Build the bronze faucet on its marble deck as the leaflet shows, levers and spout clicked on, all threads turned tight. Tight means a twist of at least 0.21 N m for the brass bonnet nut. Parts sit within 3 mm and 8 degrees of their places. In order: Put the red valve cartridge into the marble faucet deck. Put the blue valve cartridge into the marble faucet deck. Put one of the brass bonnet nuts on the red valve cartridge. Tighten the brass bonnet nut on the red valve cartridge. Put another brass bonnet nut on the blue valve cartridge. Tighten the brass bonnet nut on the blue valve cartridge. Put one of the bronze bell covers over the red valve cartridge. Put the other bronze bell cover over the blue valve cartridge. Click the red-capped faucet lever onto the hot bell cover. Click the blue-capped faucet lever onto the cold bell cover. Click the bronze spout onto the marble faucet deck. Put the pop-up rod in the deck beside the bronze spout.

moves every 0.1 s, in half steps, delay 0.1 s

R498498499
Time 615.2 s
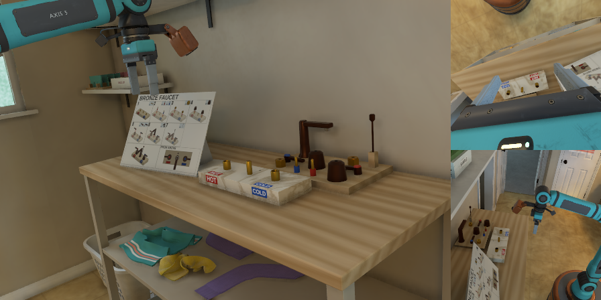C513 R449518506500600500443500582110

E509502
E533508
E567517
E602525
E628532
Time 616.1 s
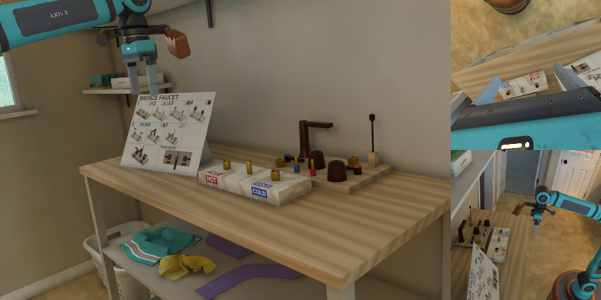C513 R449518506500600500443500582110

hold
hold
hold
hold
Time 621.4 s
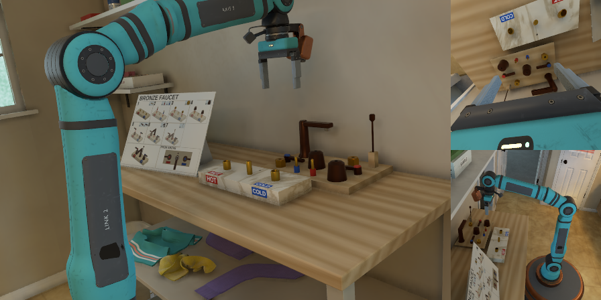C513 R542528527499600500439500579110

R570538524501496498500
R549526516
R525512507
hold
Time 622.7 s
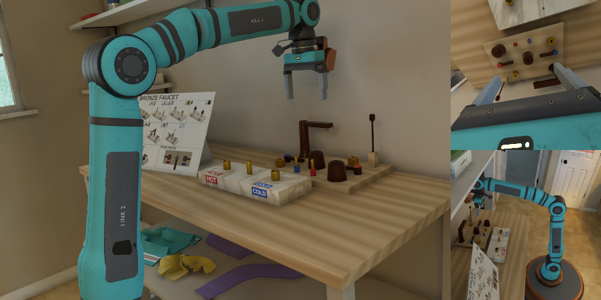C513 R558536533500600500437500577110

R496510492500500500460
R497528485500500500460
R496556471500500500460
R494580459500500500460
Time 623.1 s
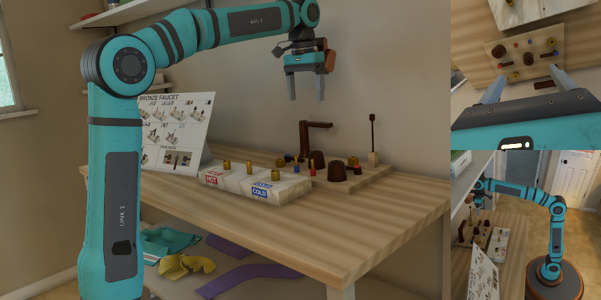C513 R558538532500600500437500577080

R495608449500500500460
R493626448
R495630455
R495616468
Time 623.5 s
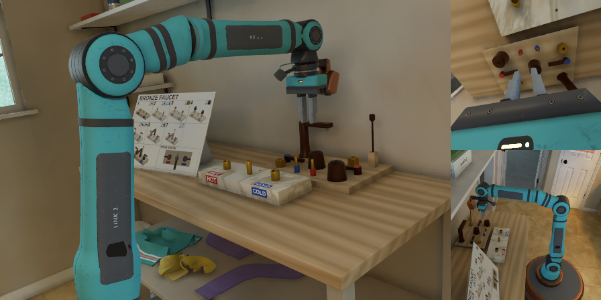C513 R557555524500600500437500577022

R497588482
R498560493
R500532497
hold
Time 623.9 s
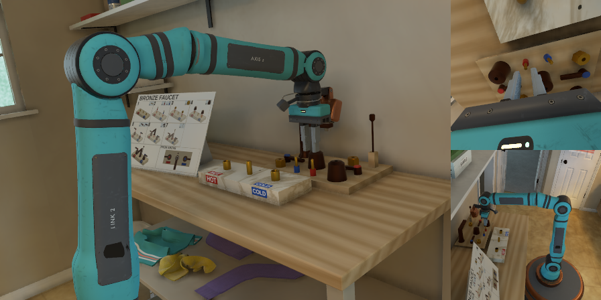C513 R557573520500600500437500577022

hold
hold
R498508499
R498520499
R498534499
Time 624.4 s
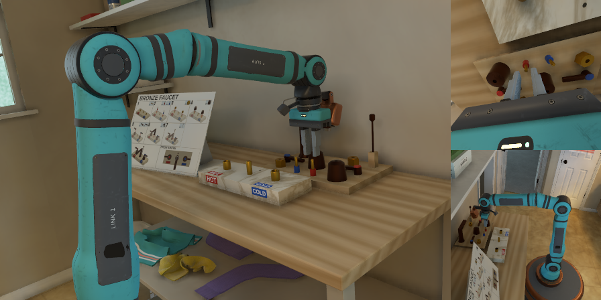C513 R557575520500600500437500577022

R498540499
R498538499
R498534499
R498520499
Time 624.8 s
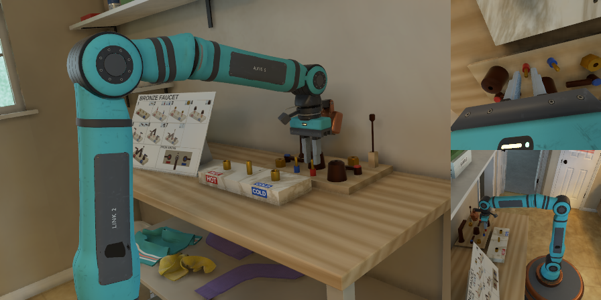C513 R557583520500600500437500577022

hold
hold
R498498499500500500478
hold
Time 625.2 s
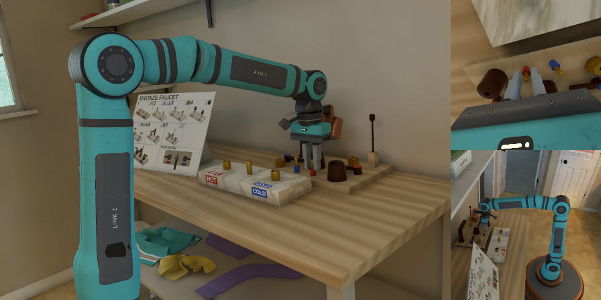C513 R557585520500600500437500577022

hold
hold
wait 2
R498484499
R497470500
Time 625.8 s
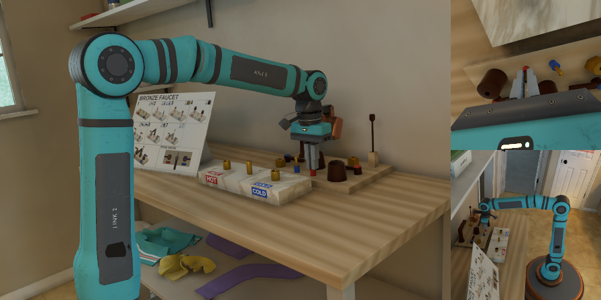C513 R557584520500600500437500577007

R497448500
R494432501
R481412505
R459402513
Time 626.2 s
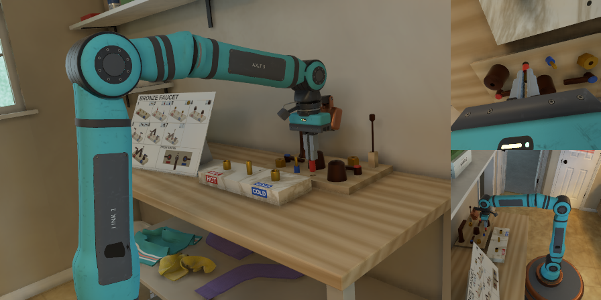C513 R557576520500600500437500577007

R423410528
R390430540
R366458548
R356478553
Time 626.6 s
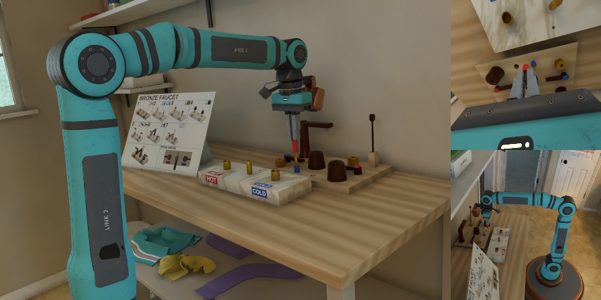C513 R543562525500600500437500577007

R353490553
R353498553
R355502552
R359506550
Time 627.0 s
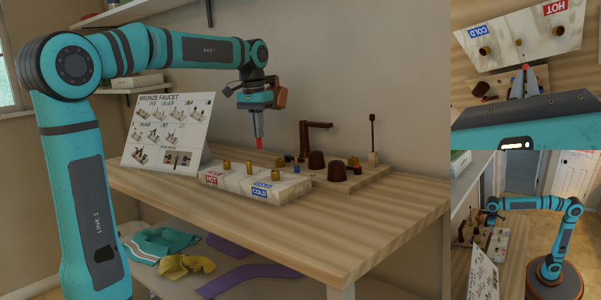C513 R515560536500600500437501577007

R375514545
R398524536
R435532522
R468534510
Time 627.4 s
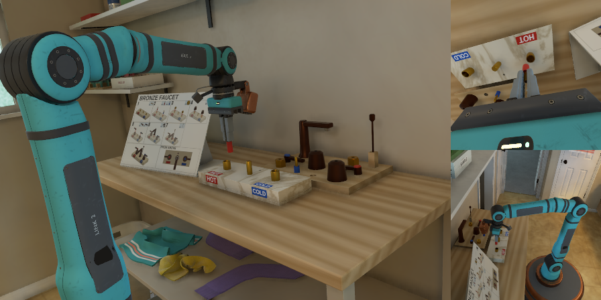C513 R498563542500600500437501577007

R490524502
hold
hold
hold
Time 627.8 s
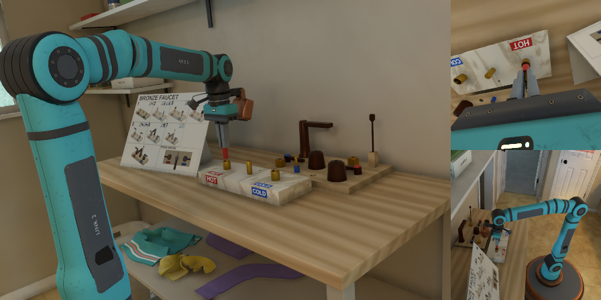C513 R495567543500600500437500577007

R500502497
R500506497
R498512499
R500514500
R500518500
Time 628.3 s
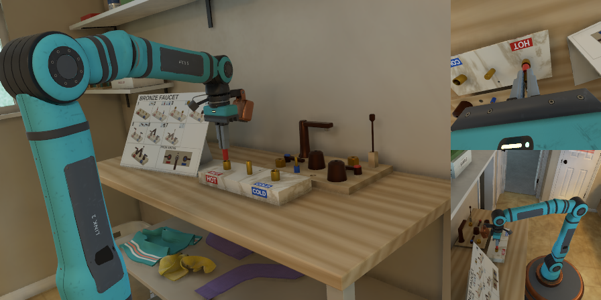C513 R495568543500600500437500577007

R500520497
R500522497
R500526497
R498526499
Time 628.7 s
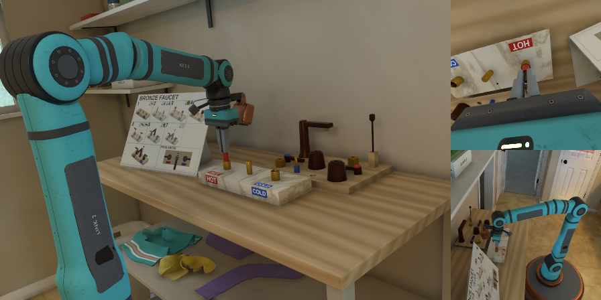C513 R495571543500600500437500577007

R498526499
R498524499
R498524499
R498522499
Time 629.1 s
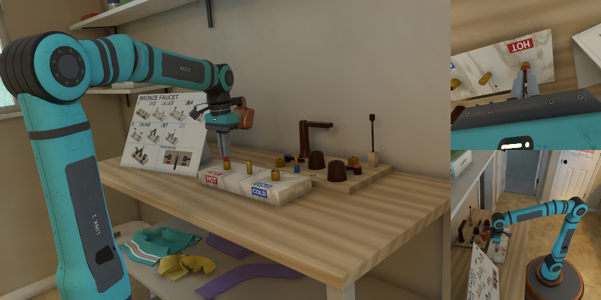C513 R496575543500600500437500577007

R498524499
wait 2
R500516497
R500508497
R498500499
R498496499
R498494499
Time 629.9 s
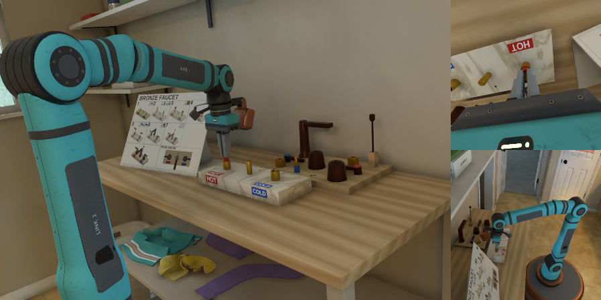C513 R496575543500600500437500577007

hold
hold
R500494497500502500515
hold
hold
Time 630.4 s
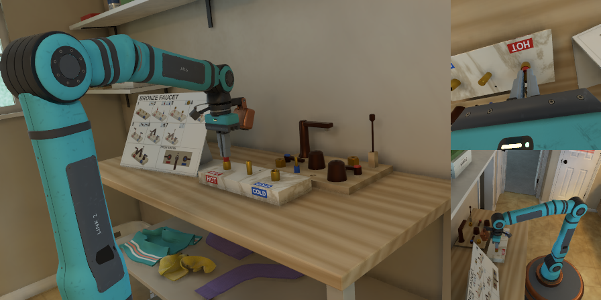C513 R496575543500600500437500578008

hold
R498498499
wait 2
R498486499
R500470497
R505446497
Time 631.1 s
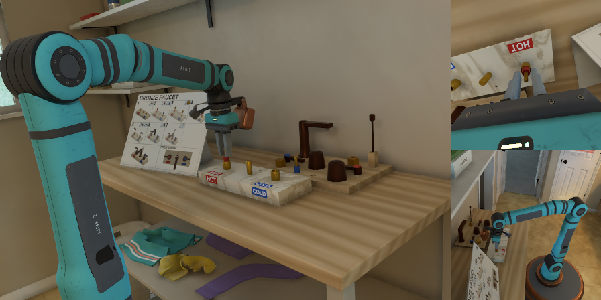C513 R495574543500600500437500578022

R518432494
R555438485
R596454477
R629476470
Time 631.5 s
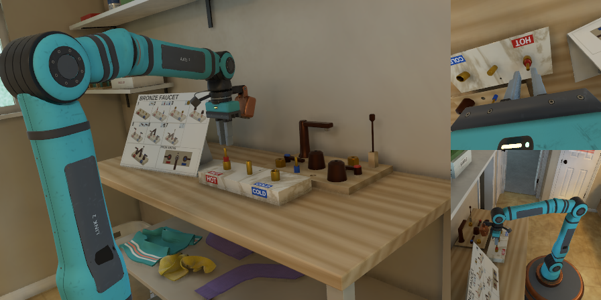C513 R498564542500600500437500578022

R642490467
R646496465
R646500466500500497500
R643508466
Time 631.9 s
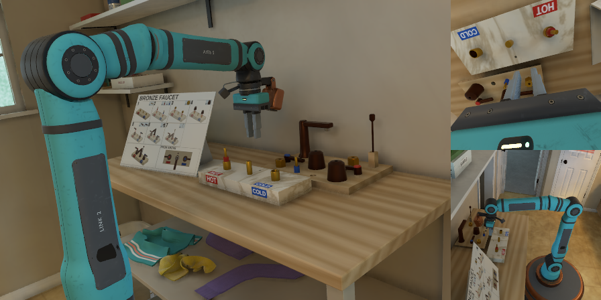C513 R522561538499600500437499578022

R633522468
R598546476
R555564485
R521564493
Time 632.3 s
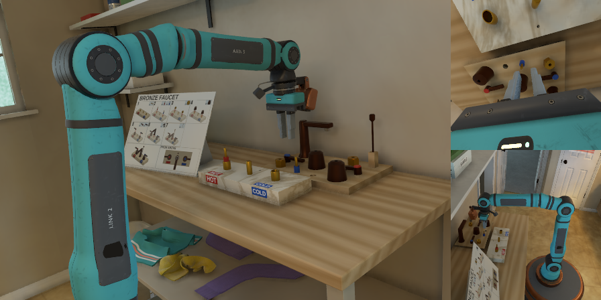C513 R545565532500600500438500578022

R503550497
R500528500
hold
hold
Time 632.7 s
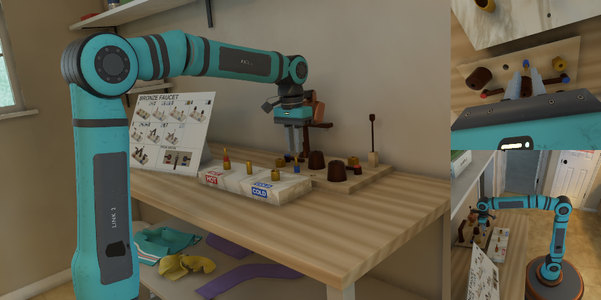C513 R547575532500600500437500578022

hold
R498510499
R498522499
R500536497
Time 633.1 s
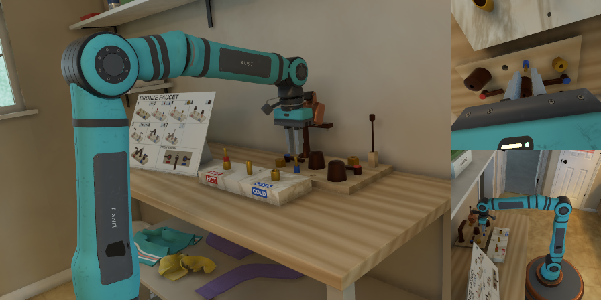C513 R547576532500600500437500578022

R500538497
R498538499
R498534499
R498520499
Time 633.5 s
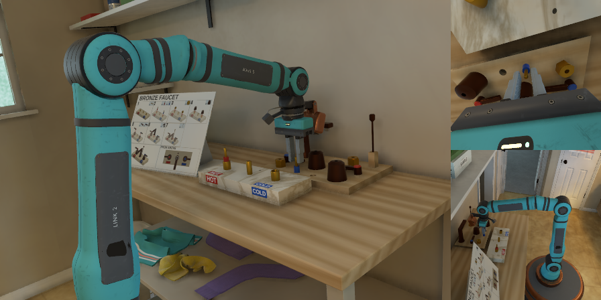C513 R547583532500600500437500578022

R498508499
hold
R498498499500500500478
hold
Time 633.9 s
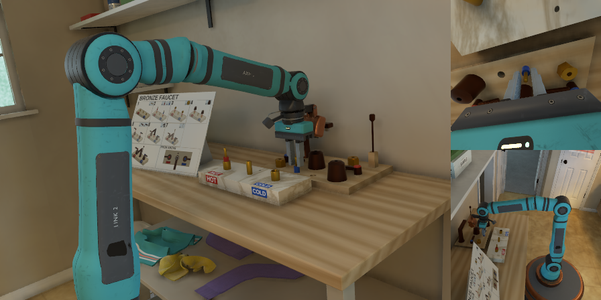C513 R547585532500600500437500578022

hold
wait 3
R498486499
R498472499
R498450499
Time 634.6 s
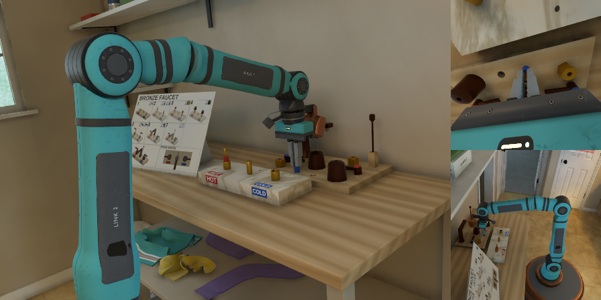C513 R548584532500600500437500578007

R497434497
R493412489
R485400477500502500500
R464406448500504500500
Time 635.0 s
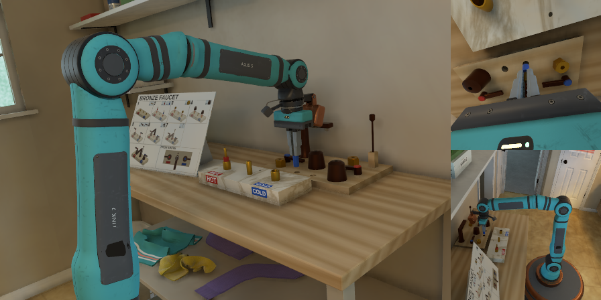C513 R547572531500600500437500578007

R442426418500506500500
R426456393
R421482386500504500500
R429510398499504502500
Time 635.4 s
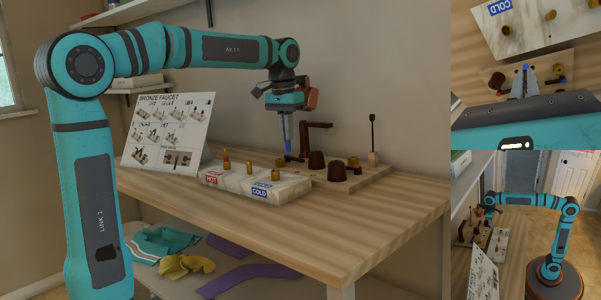C513 R539561520500600500440500580007

R443526419
R466534452
R484534478
R496522495
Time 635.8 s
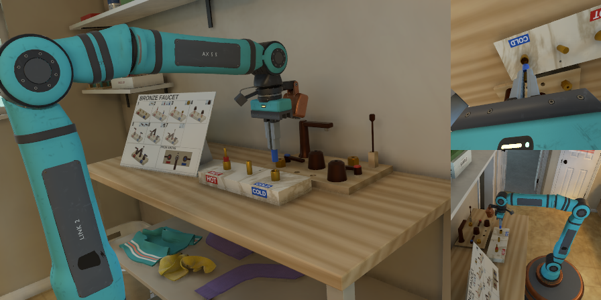C513 R529564505500600500441500581007

R498512499
R498500499
hold
hold
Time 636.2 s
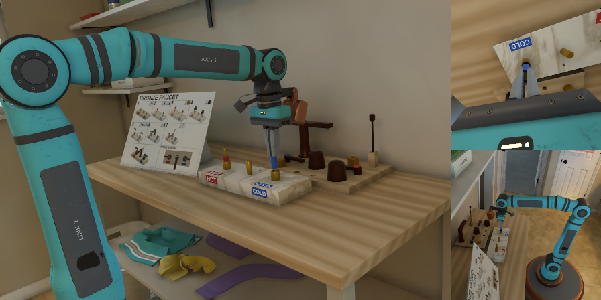C513 R528567504500600499441500581007

R498502499
R498506499
R498510499
R498512499
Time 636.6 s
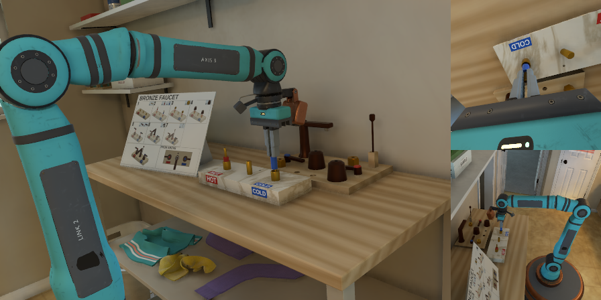C513 R528568504500600499441500581007

R498518499
R498522499
R498524499
R498526499
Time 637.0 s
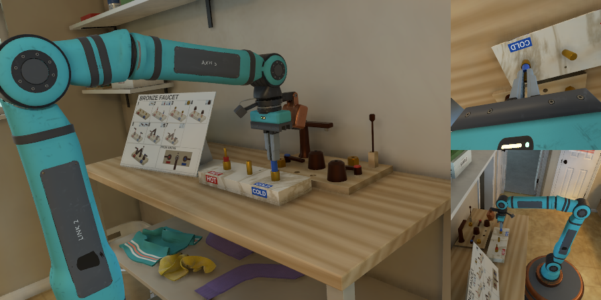C513 R528571504500600500441500581007

R500528500
R500530500
R500532500
R498530499
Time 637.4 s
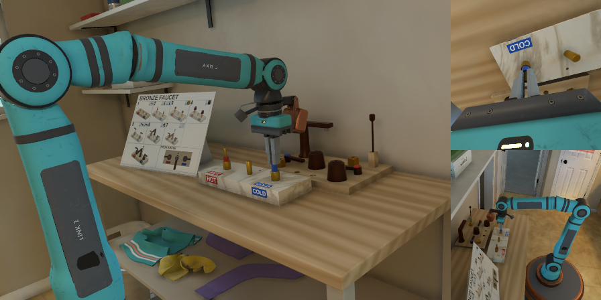C513 R528574504500600500441500581007

R498526499
R498524499
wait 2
R498516499
R498508499
R498500499
R497496498
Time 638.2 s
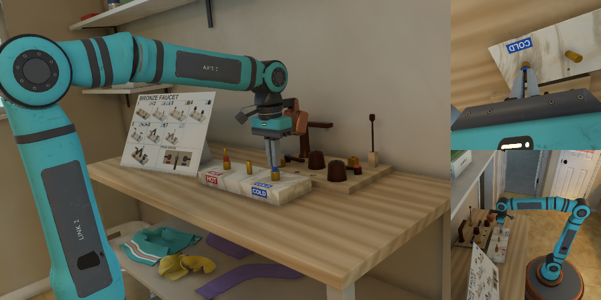C513 R529575504500600500441500581007

R497494498
hold
hold
R497494498501500498515
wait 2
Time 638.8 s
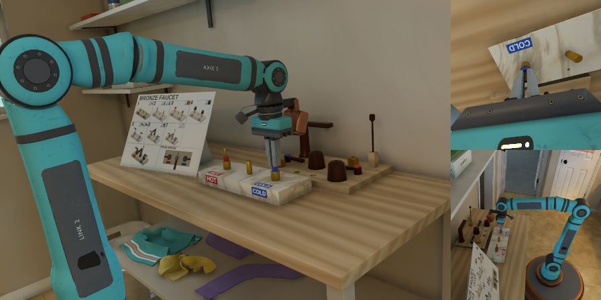C513 R528574504500600500441500581021

hold
hold
hold
R498486499
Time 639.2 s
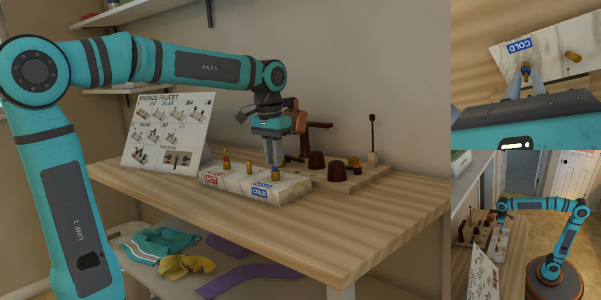C513 R528574504500600500441500581022

R500470500
R501446506500498500500
R502430514500490500500
R506436536500466500500
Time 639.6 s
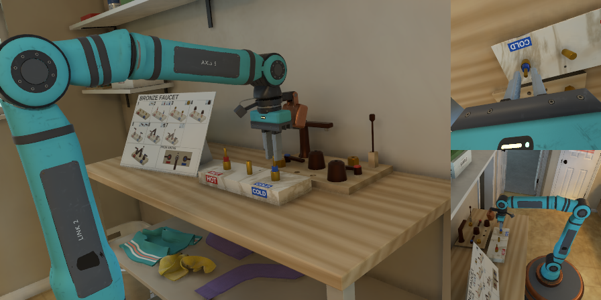C513 R529569505500600500440500580022

R509456557500442500500
R514480574500422500500
R515490581500416500522
R515494582500416500500
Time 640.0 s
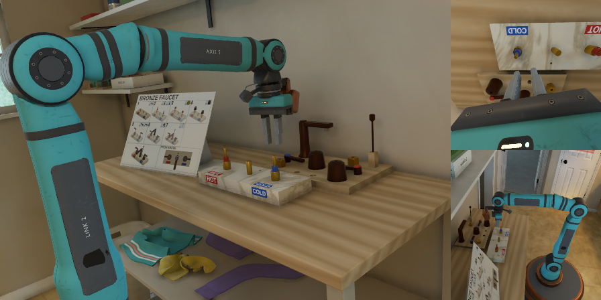C513 R531562516500600500413500550030

R515496582500416500500
R514498581500416500500
R516500579500414500500
R515502579500416500500
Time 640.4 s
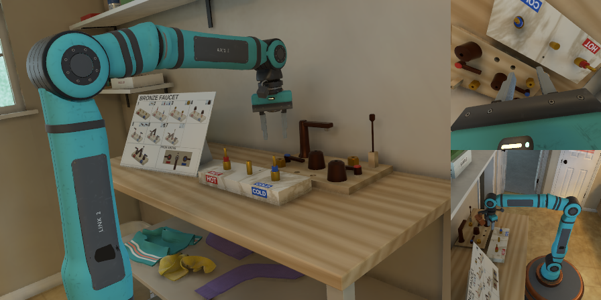C513 R533561529501600499400501508044

R515508578500416500500
R515518576502416500500
R513528571502416500500
R512544558502416501500
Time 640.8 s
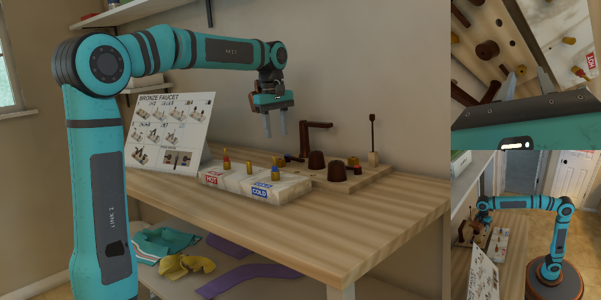C513 R536563543501600500409500458044

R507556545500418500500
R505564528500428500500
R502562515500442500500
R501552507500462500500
